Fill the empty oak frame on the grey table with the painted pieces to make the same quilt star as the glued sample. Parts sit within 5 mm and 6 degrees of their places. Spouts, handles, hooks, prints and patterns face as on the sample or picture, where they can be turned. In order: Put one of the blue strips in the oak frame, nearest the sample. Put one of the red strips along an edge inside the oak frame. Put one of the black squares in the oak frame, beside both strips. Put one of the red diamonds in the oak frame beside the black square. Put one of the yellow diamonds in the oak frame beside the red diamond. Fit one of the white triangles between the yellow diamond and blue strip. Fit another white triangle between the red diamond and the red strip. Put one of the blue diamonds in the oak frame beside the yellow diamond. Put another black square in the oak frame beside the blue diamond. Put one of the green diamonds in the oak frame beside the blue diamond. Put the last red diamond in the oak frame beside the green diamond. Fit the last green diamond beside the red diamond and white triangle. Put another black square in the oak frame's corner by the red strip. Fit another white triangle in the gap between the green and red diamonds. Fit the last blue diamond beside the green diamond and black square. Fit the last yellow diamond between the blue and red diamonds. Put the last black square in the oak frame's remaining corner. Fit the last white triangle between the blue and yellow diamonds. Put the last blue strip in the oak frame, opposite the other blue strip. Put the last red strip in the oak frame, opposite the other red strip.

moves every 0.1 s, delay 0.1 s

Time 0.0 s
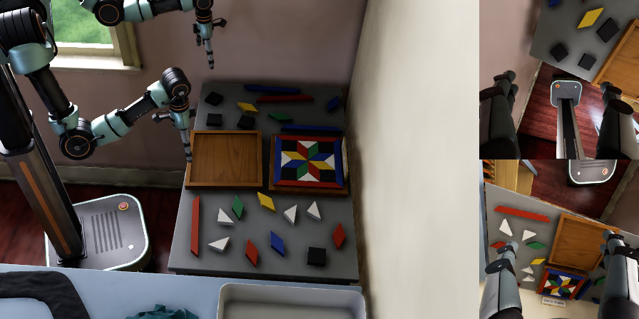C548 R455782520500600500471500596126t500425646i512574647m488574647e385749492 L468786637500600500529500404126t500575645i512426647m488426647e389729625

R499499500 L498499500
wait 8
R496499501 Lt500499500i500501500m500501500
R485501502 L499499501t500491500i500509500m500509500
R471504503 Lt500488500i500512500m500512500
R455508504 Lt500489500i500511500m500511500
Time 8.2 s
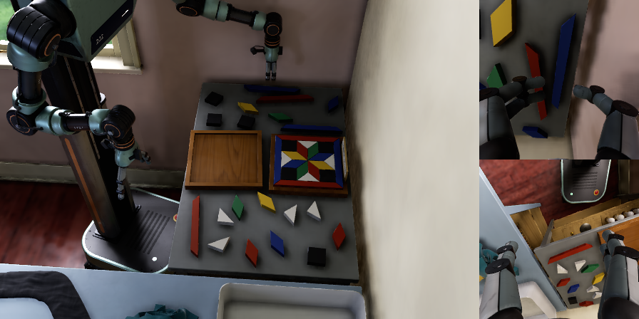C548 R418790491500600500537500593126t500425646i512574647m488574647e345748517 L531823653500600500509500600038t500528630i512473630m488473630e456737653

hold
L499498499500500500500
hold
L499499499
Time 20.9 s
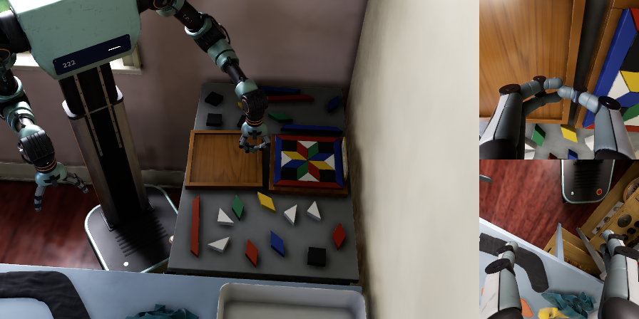C548 R361805483500600500585500552126t500425646i512574647m488574647e317763548 L512832555500600500600500498000t500506629i512497630m488497630e472753621

hold
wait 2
L499497500
L499495500t500505501i500495501m500495501
L499495500t500514502i500486501m500486501
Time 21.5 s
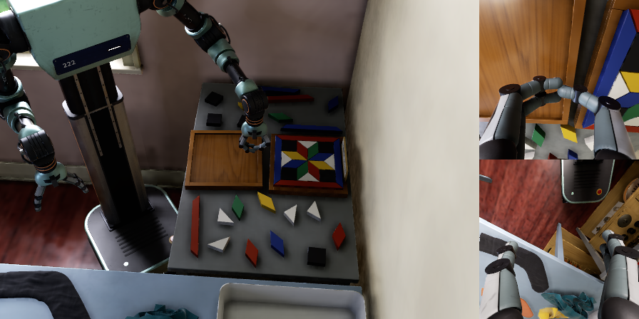C548 R361805483500600500585500552126t500425646i512574647m488574647e317763548 L512832555500600500600500498000t500506629i512496630m488496630e473753621

Lt500520500i500483500m500483500
Lt500517500i500481500m500481500
hold
Li500492500m500492500
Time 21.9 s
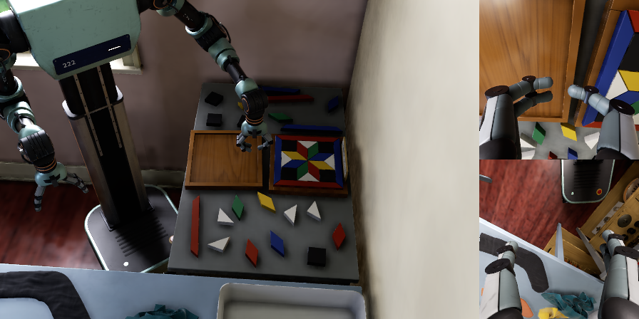C548 R361805483500600500585500552126t500425646i512574647m488574647e317763548 L512831555500600500600500498030t500525630i512479631m488479631e473753621

Lt500502500
L501499501501499500500
L510500506501493500500
L522501512500486500500
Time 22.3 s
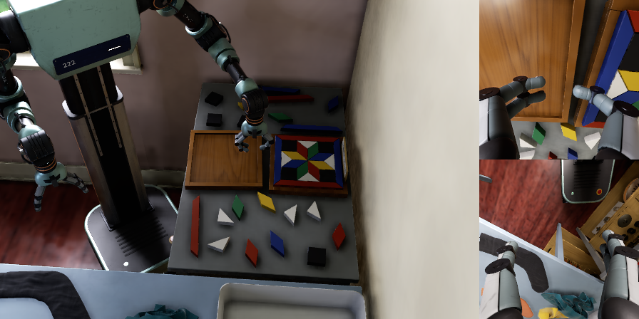C548 R361805483500600500585500552126t500425646i512574647m488574647e317763548 L513831555500600500600500499038t500528630i512473631m488473631e474752621

L535502519500477500500
L544503523500471500500
L549504526500468500500
L549504526500468500500
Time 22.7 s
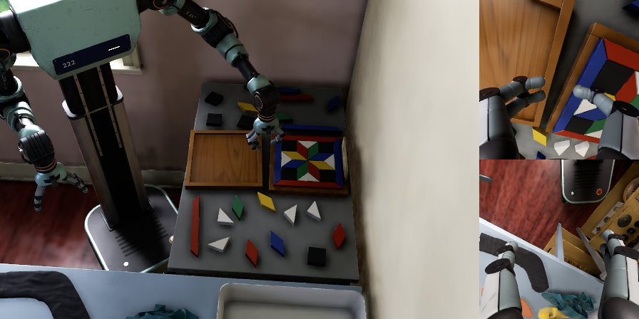C548 R361805483500600500585500552126t500425646i512574647m488574647e317763548 L530833564499600501592500538038t500529630i512473631m488473631e483746621

L548503525500468499500
L547502525500468499500
L541502522500472499500
L535502519500476500500
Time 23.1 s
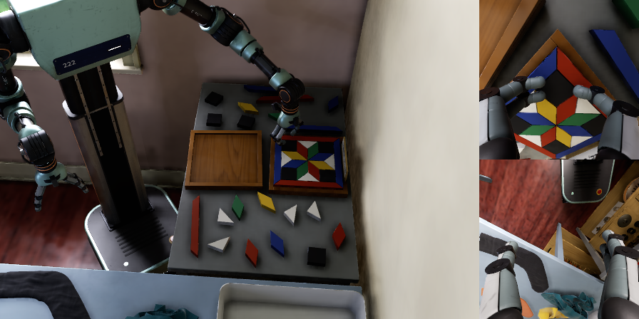C548 R361805483500600500585500552126t500425646i512574647m488574647e317763548 L548834573499600500571500571038t500529630i512473631m488473631e490744615

L525501514500483499500
L516500509500489499500
L506500504500495499500
hold
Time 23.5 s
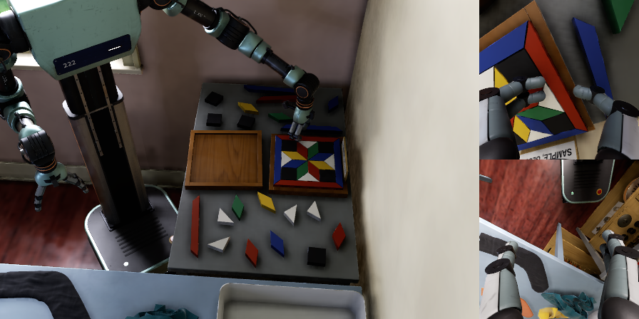C548 R361805483500600500585500552126t500425646i512574647m488574647e317763548 L558835578499600500554501584038t500529630i512473631m488473631e493743610

hold
hold
hold
B500500501
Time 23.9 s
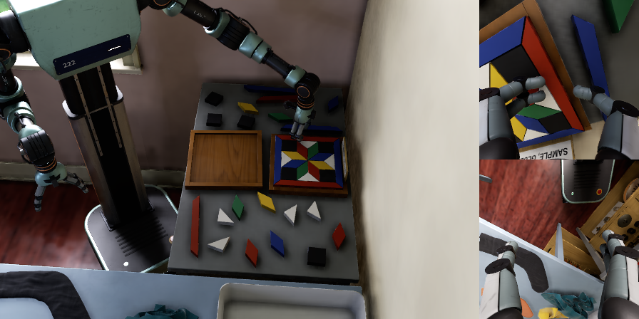C548 R361805483500600500585500552126t500425646i512574647m488574647e317763548 L558835578500600500553500585038t500529630i512473631m488473631e493743610

B499499508
B498498523
L498498501 B497497540
L498498502500500500500 B496496555
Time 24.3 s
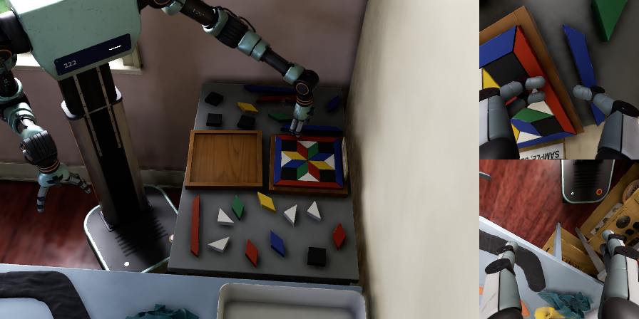C548 R365805482500600500582500557126t500425646i512574647m488574647e318763544 L556835588500600500548500588038t500529630i512473631m488473631e489743617

B495495566
B494494572
B494494573
B494495570
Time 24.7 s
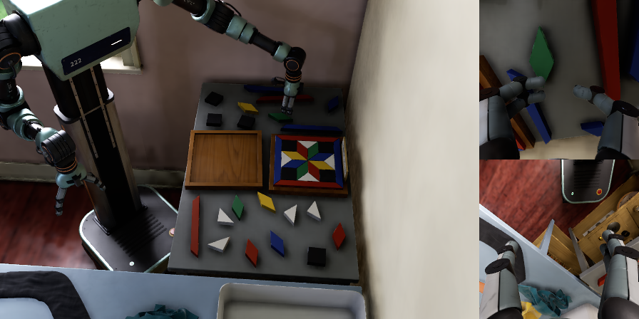C548 R379805483500600500569500572126t500425646i512574647m488574647e321763534 L546835624500600500530500595038t500529630i512473631m488473631e475743638

B495496563
B496496551
B497497535
B498498519
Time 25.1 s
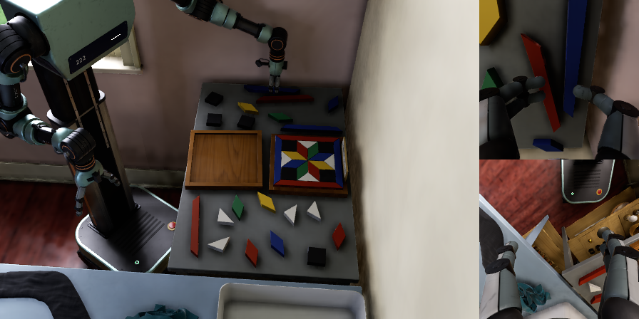C548 R390805484500600500558500582126t500425646i512574647m488574647e325764526 L534835649500600499516501599038t500529630i512473631m488473631e462743653

hold
hold
hold
hold
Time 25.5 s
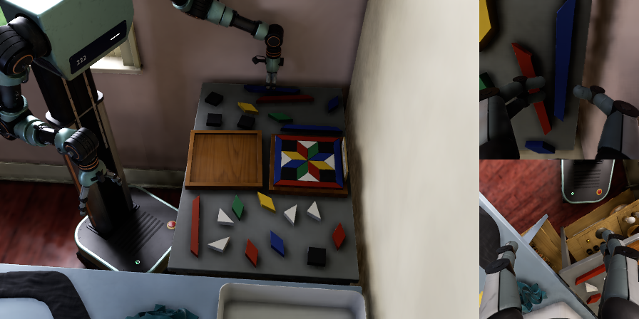C548 R391805484500600500557500582126t500425646i512574647m488574647e325763526 L533835650500600500515500599038t500529630i512473631m488473631e461743653

hold
hold
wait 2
L500508502t500496500i500501500m500501500
L500515505500499500500t500494498i500503499m500503499
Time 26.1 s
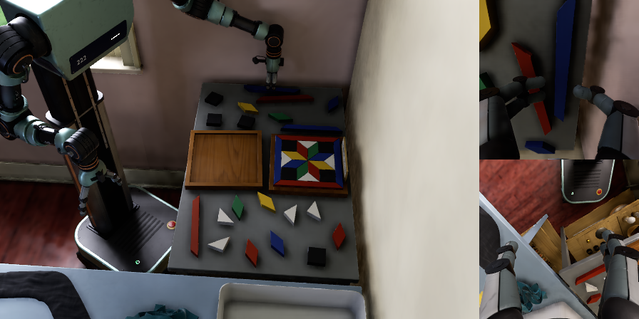C548 R391805484500600500557500582126t500425646i512574647m488574647e325763526 L533835650500600500515500599038t500528630i512473631m488473631e461743652

L500513503t500497500i500501500m500501500
L500505501t500498499i500502499m500502499
L499504500501500499500t500497499i500502499m500502499
L498507500t500496499i500503499m500503499
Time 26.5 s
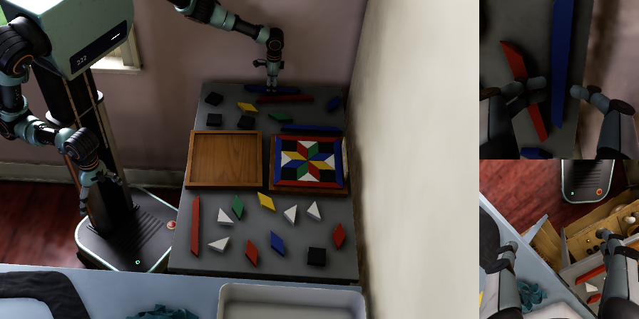C548 R391805484500600500557500582126t500425646i512574647m488574647e325763526 L534840651499600500514501599032t500524629i512475630m488475630e463745649

L498507500t500496499i500503499m500503499
L499503500t500502501i500500501m500500501
Lt500504501
hold
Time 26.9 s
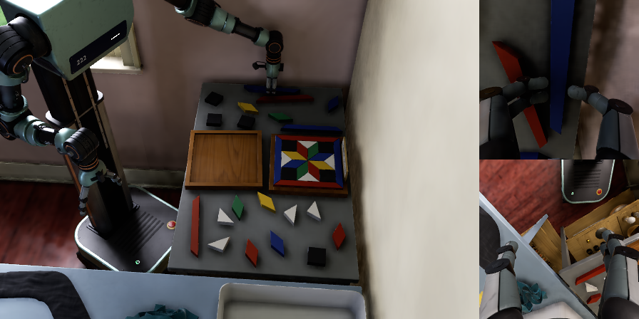C548 R391805484500600500557500582126t500425646i512574647m488574647e325763526 L533843652500600500514500599027t500522628i512477630m488477630e464745647

Lt500502501
hold
Lt500495500i500504500m500504500
Li500505500m500505500
Lt500495500
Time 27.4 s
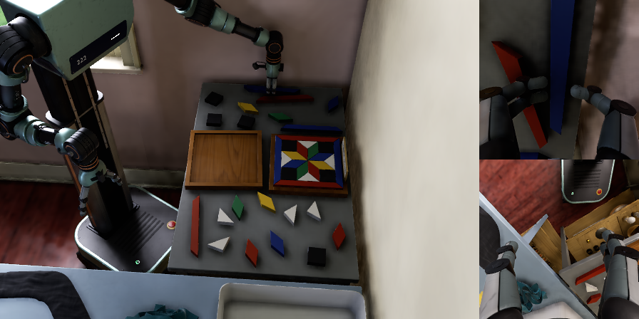C548 R391805484500600500557500582126t500425646i512574647m488574647e325763526 L533843652500600500514500599027t500522629i512478630m488478630e464745647

Lt500497500i500505500m500505500
Li500505500m500505500
Lt500498500i500505500m500505500
Lt500497500i500505500m500505500
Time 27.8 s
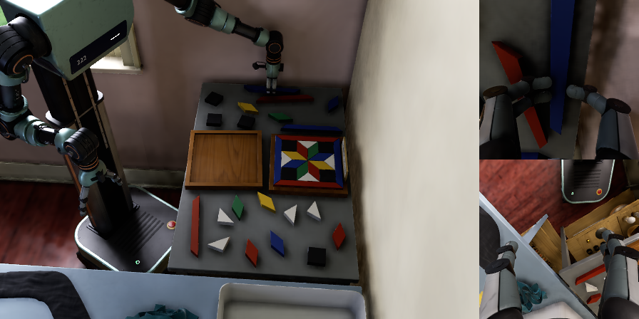C548 R391805484500600500557500582126t500425646i512574647m488574647e325763526 L533843652500600500514500599017t500519629i512484630m488484630e464745647

Lt500497500i500505500m500505500
Lt500496500i500505500m500505500
Lt500496500i500505500m500505500
Lt500496500i500505500m500505500
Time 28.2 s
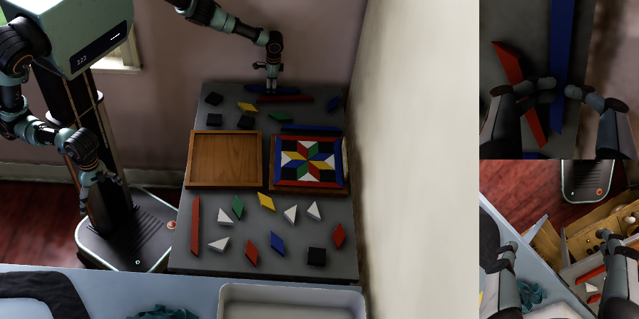C548 R391805484500600500557500582126t500425646i512574647m488574647e325763526 L533843652500600500514500599008t500515630i512489630m488489630e464745647

Lt500496500i500505500m500505500
Lt500496500i500504500m500504500
Lt500495500i500503500m500503500
Lt500495500
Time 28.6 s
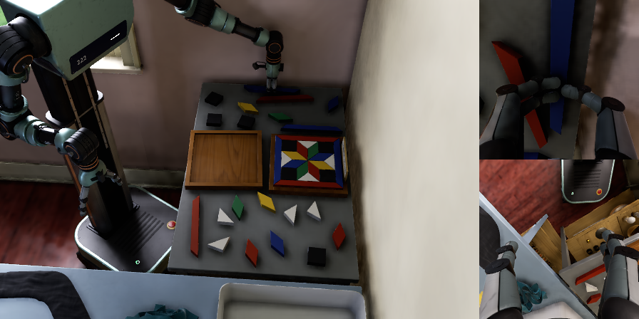C548 R391805484500600500557500582126t500425646i512574647m488574647e325763526 L533843652500600500514500599000t500510630i512495630m488495630e464745647

Lt500498500i500500501m500500501
L499497499t500499498i500502499m500502499
L499488500t500497497i500504498m500504498
L499477499t500496497i500505497m500505497
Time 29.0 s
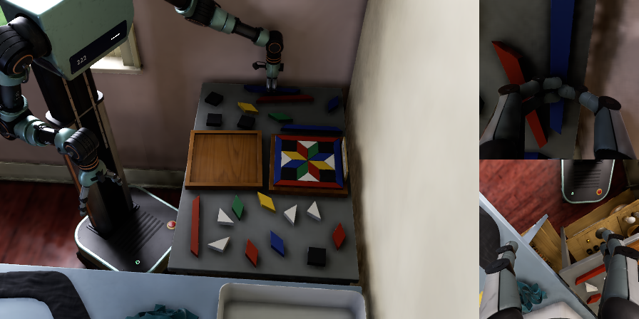C548 R391805484500600500557500582126t500425646i512574647m488574647e325763526 L533842651500600500514500599000t500507629i512496630m488496630e463745648

L498471496500502500500
L496472489500505500500
L493481476499510500500i500502499m500502499
L490491463499516500500
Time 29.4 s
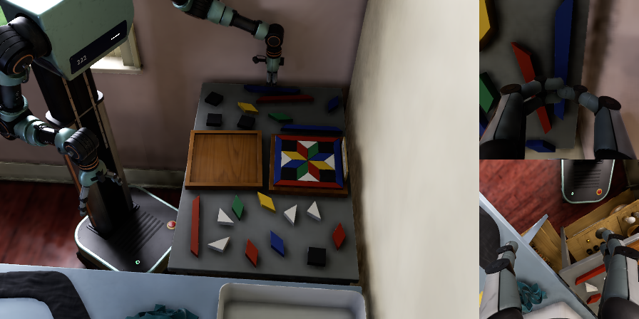C548 R391805485500600500557500582126t500425646i512574647m488574647e325763526 L533832649500600501518499598000t500506628i512498629m488498629e459742656

L488496450500521500500
L487497443500524500500t500499499i500501499m500501499
L486497439500526500500t500500501i500500501m500500501
L486497439500526500500
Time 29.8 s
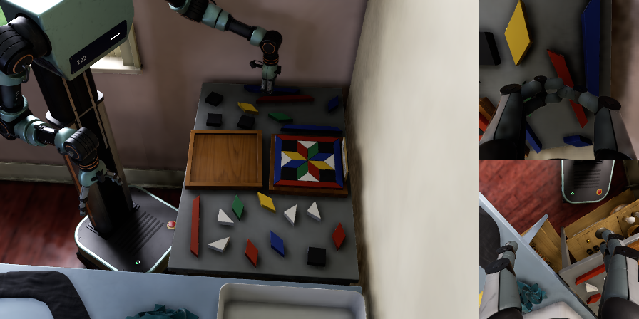C548 R391805484500600500557500582126t500425646i512574647m488574647e325763526 L528831628500600500547500588000t500506628i512498630m488498630e455749651

L486497439500526500500
L486498439500526501500t500499499i500500499m500500499
L486499439500526501500t500499499
L486499438500526500500
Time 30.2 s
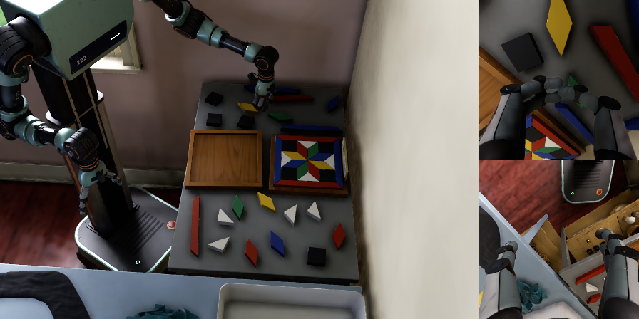C548 R391805484500600500557500582126t500425646i512574647m488574647e325763526 L523830604500600500576500565000t500507629i512497630m488497630e452758635

L486499439499526500500
L486500439499526500500i500501500m500501500
L486501439500527500500
L486501441500526500500
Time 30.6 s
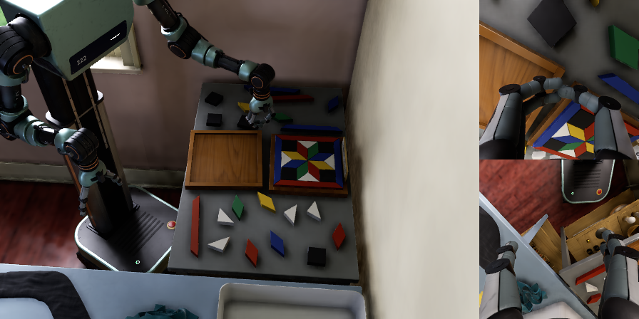C548 R391805484500600500557500582126t500425646i512574647m488574647e325763526 L517831579499600500594501533000t500507629i512497630m488497630e449764615

L487501448500523500500
L489501456500519499500
L492502468500514499500
L495502481500508500500
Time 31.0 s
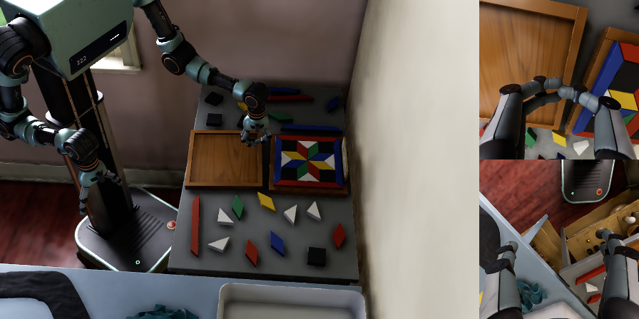C548 R391805484500600500557500582126t500425646i512574647m488574647e325763526 L513831558500600500600500503000t500507629i512497630m488497630e446764600

L497501491500504500500
hold
hold
L500499501499500500500
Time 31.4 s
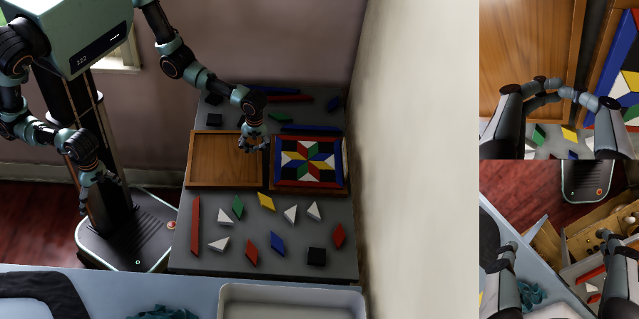C548 R391805484500600500557500582126t500425646i512574647m488574647e325763526 L512832554500600500600500498000t500507629i512497630m488497630e446764598

hold
hold
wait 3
L499500502
hold
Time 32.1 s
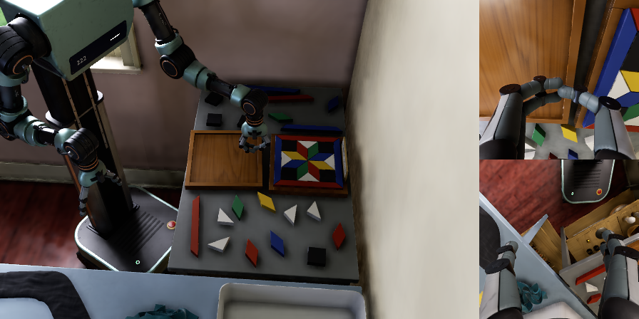C548 R391805484500600500557500582126t500425646i512574647m488574647e325763526 L512832555500600500600500498000t500507629i512497630m488497630e446764598

hold
hold
L499496500t500501500i500498500m500498500
L499494500t500509501i500489501m500489501
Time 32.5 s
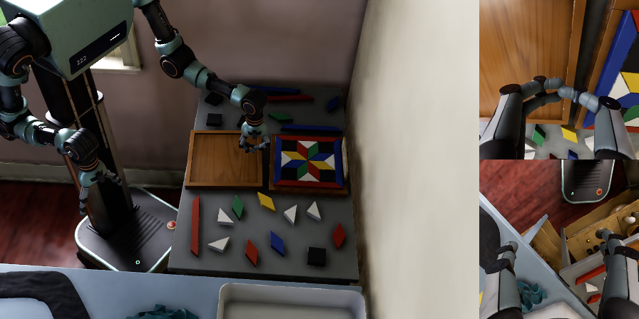C548 R391805484500600500557500582126t500425646i512574647m488574647e325763526 L512832555500600500600500498000t500507629i512497630m488497630e446764598

Lt500518501i500484500m500484500
Lt500520502i500479500m500479500
Li500484500m500484500
hold
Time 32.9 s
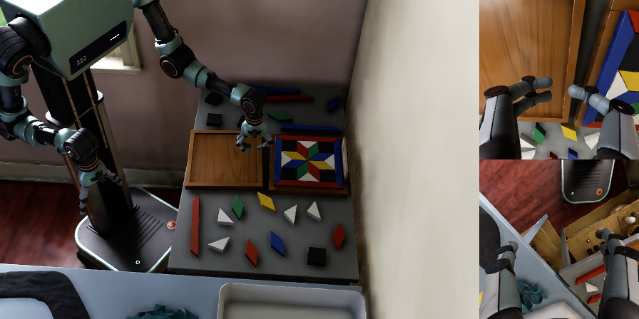C548 R391805484500600500557500582126t500425646i512574647m488574647e325763526 L512831555500600500600500498031t500526631i512477631m488477631e446764598

hold
hold
Lt500500499
L500499501500499500500
L501499506500493500500
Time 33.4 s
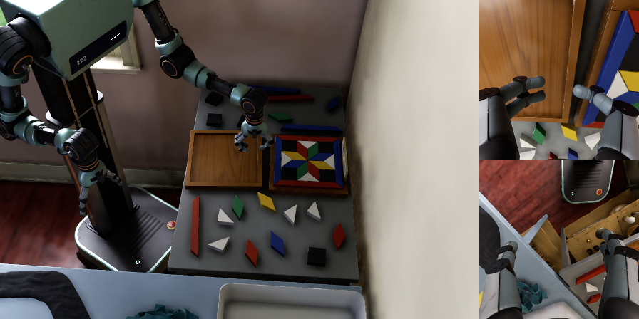C548 R391805484500600500557500582126t500425646i512574647m488574647e325763526 L512831555500600500600500498038t500528630i512473631m488473631e446764598

L502499512500484500500
L502500519500475500500
L504501524500469500500
L504501527500466500500
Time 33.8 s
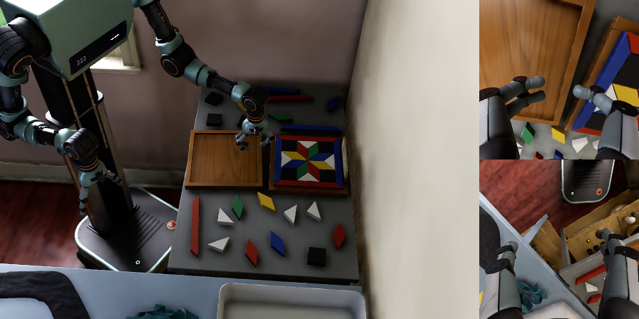C548 R391805484500600500557500582126t500425646i512574647m488574647e325763526 L513831560500600500597500523038t500528630i512473631m488473631e446764604

L505501527500465500500
L505501526500465500500
L505501525500465500500
L504501525500465500500
